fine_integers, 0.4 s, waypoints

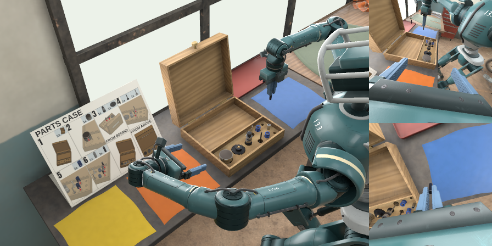R 341 -263 914, -1 -1 -100, -49 -87 1, 9. L 469 245 981, -38 -85 -37, -91 41 0, 110. Base. Camera 99 956 1907, 34 -63 -69, -90 -43 -5
34058,-26288,91440,30262,-8000,-35,872,46926,24513,98133,11046,-17048,7485,11000,0,0,0

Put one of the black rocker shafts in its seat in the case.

33642,-15475,90375,30700,-6365,-116,24,46939,24531,98108,11045,-17040,7489,11000,-12,-6,0
